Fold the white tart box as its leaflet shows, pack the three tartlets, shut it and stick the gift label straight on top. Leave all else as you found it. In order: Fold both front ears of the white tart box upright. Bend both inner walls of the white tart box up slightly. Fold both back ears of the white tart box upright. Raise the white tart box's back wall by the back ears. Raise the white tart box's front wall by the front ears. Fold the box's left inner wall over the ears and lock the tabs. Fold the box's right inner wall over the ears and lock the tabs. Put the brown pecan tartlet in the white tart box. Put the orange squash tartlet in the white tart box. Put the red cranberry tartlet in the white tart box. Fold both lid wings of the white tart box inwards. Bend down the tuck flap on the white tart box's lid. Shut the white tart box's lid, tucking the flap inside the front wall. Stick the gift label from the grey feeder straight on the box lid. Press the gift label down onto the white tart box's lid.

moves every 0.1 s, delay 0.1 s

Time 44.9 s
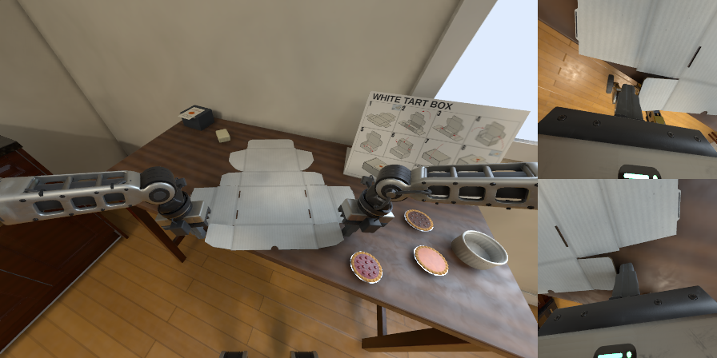C546 R552625315483599499599517502000e613536278 L450625313516599500599484503000e383547277 E500546

R487493499500500523500 L513494499501500477500
R485488499500500525500 L514487500501500475500
R482484500500500521500 L518483501501500479500
R478482500500500512500 L522482501500500488500
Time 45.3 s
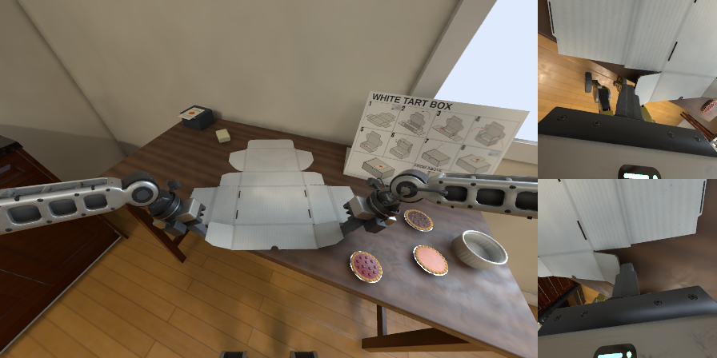C546 R547620315453588499588547502000e618539270 L455620313547588501588453502000e378547269 E500546

R477482501 L522482501500500496500
R475482500 L525482501
R472486499 L528487500
R469494499e488495520 L531494500
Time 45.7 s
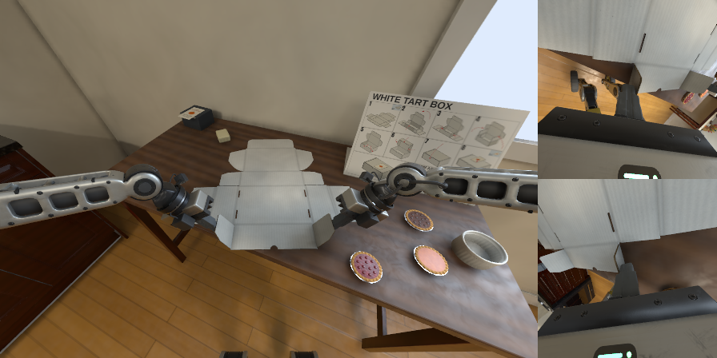C546 R538614314451587499587549501000e617538272 L464614313550587501587450502000e379547271 E500546

R468502500500500501500 L532501501e518504523
R470509500 L530509501
R473514499 L527514501
R477516499 L524516500
